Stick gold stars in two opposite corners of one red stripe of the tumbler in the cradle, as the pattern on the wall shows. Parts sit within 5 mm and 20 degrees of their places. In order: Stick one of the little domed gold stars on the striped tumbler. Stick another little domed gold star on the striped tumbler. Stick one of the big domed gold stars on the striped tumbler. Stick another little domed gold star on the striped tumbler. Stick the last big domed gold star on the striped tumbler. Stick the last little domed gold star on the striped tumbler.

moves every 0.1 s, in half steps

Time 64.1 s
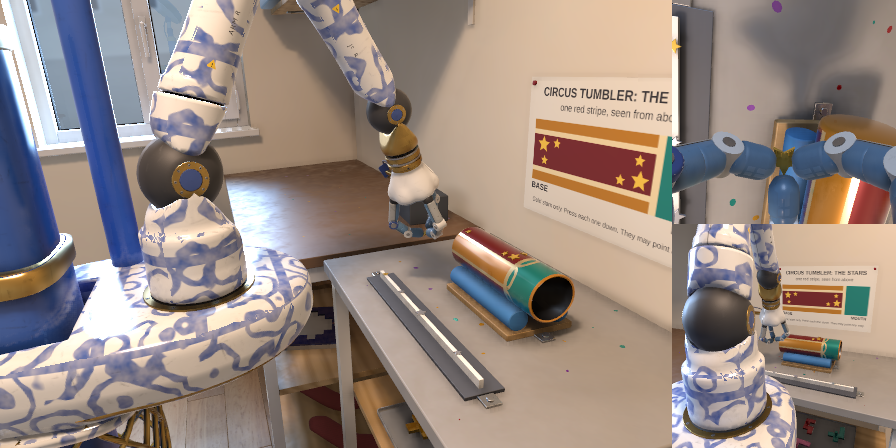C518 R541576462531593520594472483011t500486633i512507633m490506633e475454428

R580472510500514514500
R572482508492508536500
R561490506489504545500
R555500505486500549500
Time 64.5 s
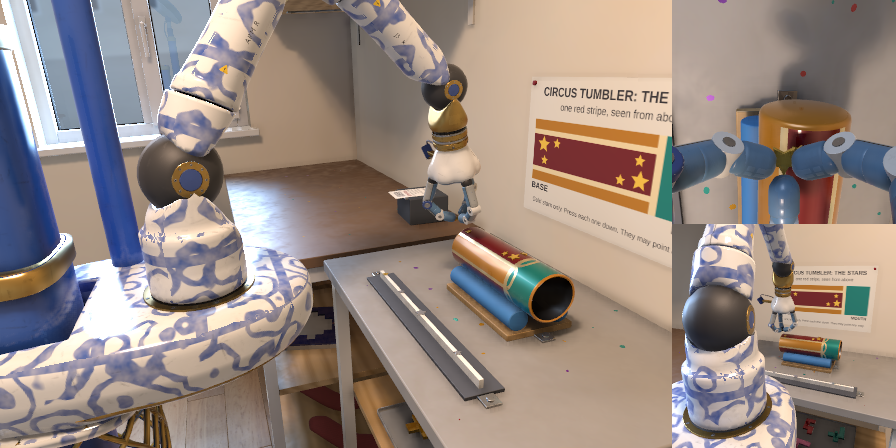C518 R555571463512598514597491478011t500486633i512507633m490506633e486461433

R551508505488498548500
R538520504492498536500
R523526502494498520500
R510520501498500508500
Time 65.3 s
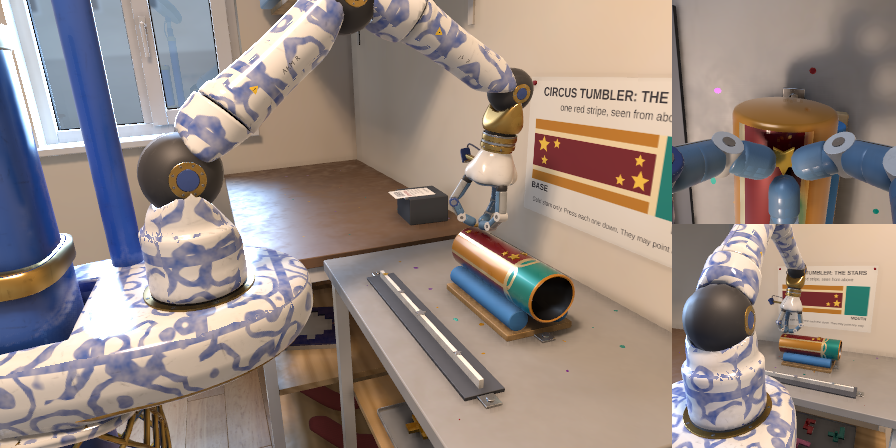C518 R563576464485599508596517478011t500486633i512507633m490506633e504477438

R500504500498500501500
R501506502
R499506503
R498504501
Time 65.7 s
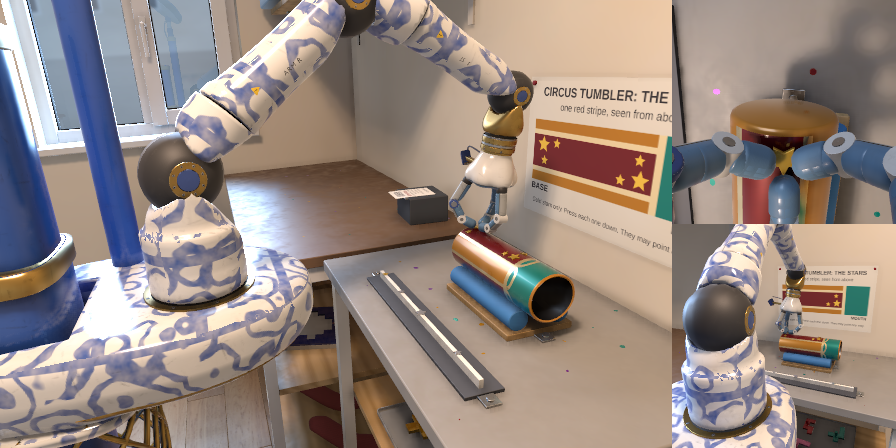C518 R563577464484598507596517478011t500486633i512507633m490506633e504478438

R499504498
R499504498
R499504498
R500500500
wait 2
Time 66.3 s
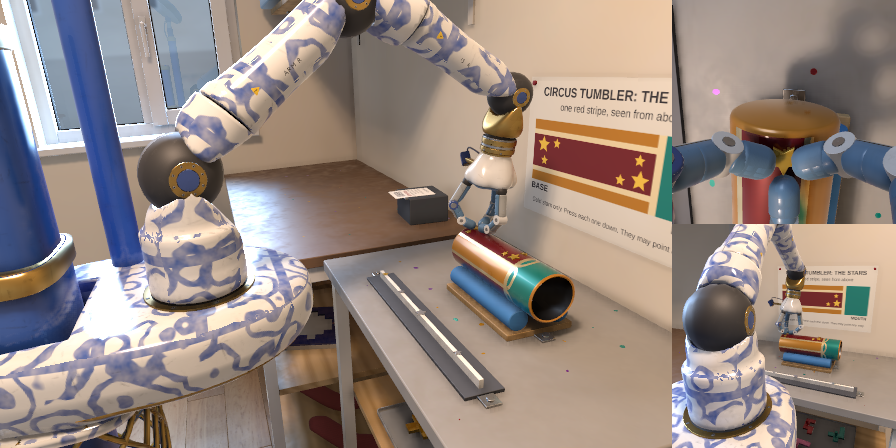C518 R563578464484599507596517478011t500486633i512507633m490506633e504478438

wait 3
Ri499499500m501499500
R500498500t500501500m500499500
Rt500499500i501500500m499500500
Rt500498500i502501500m499501500
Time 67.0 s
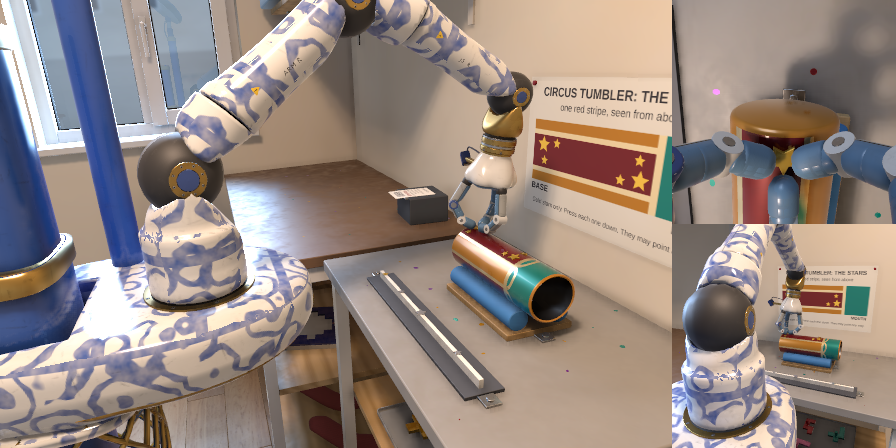C518 R563577464484599507596517478011t500486634i512507634m490506633e504478438

Rt500497500m498502500
Rt500496500i504503500m494504500
Rt500497499i503502499m495503500
hold
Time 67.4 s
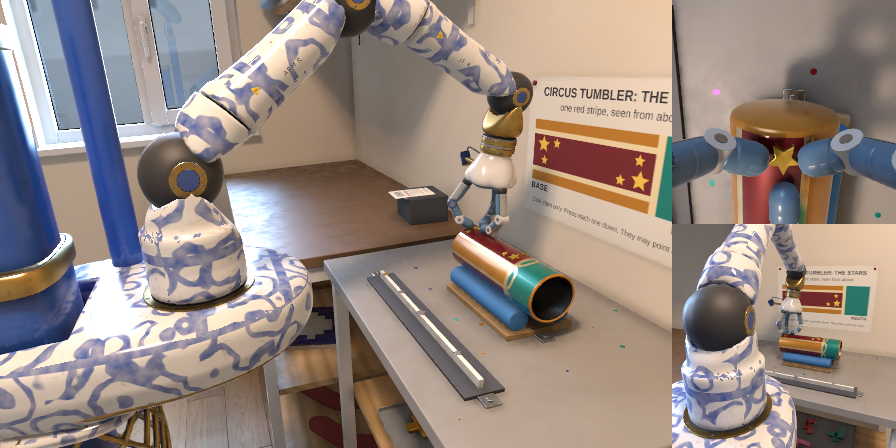C518 R563577464484599507596517478020t500482633i516509633m485509633e504478438

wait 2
R500498500
R500494500
R500492500
R500494500
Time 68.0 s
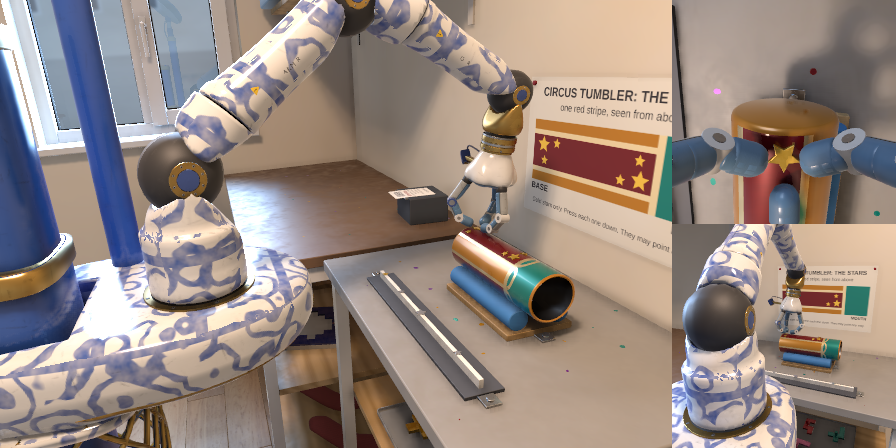C518 R563576464484599507596517478022t500481633i516509633m484509633e504478438

hold
hold
Rt500504500i497498500m503498500
R499500503t500506500i496497500m504497500
R499502506i496497500m504497500
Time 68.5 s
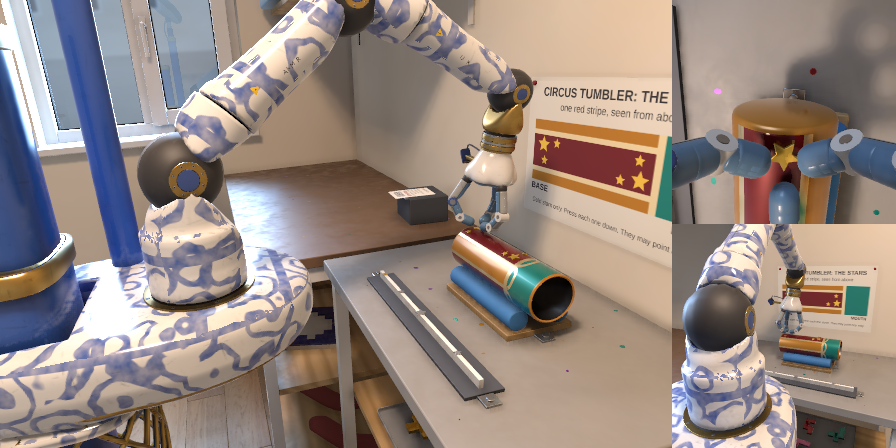C518 R563576464484599507596517478017t500484633i514508633m486508633e504478438

Rt500504500i495497500m505497500
R500502500t500504500i495498500m505497500
Rt500504500i495498500m505497500
R500502500t500504500i495497500m505497500
